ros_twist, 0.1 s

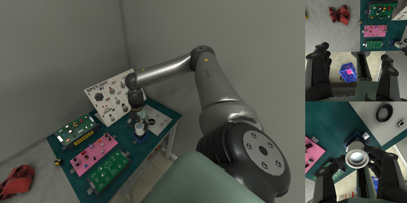R 476 -295 117, -2 1 -100, -54 -84 0, 52, tips 0 -33 145, 23 28 146, 0 37 147, -23 29 146. L 564 176 502, 0 0 -100, 0 -100 0, 126, tips 0 76 145, 23 -74 147, 0 -74 147, -23 -74 147. Base. Head -44 41. Camera 117 -60 679, 54 -53 -65, -69 -72 0

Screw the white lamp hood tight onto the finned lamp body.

right_twist: {linear: {x: 0.000, y: -0.002, z: -0.003}, angular: {x: 0.02, y: 0.05, z: -2.10}}
right_gripper: {position: 0.038}
right_thumb: {thumb_x: 0.000, thumb_y: -0.030, thumb_z: 0.010}
right_index: {index_x: 0.000, index_y: 0.013, index_z: 0.000}
right_middle: {middle_x: 0.000, middle_y: 0.017, middle_z: 0.000}
right_ring: {ring_x: 0.000, ring_y: 0.015, ring_z: 0.000}
left_twist: {linear: {x: 0.000, y: 0.000, z: 0.000}, angular: {x: 0.00, y: 0.00, z: 0.00}}
left_gripper: {position: 0.126}
left_thumb: {thumb_x: 0.000, thumb_y: 0.000, thumb_z: 0.000}
left_index: {index_x: 0.000, index_y: 0.000, index_z: 0.000}
left_middle: {middle_x: 0.000, middle_y: 0.000, middle_z: 0.000}
left_ring: {ring_x: 0.000, ring_y: 0.000, ring_z: 0.000}
cmd_vel: {linear: {x: 0.000, y: 0.000}, angular: {z: 0.00}}
head: {pan: 0.00, tilt: 0.00}
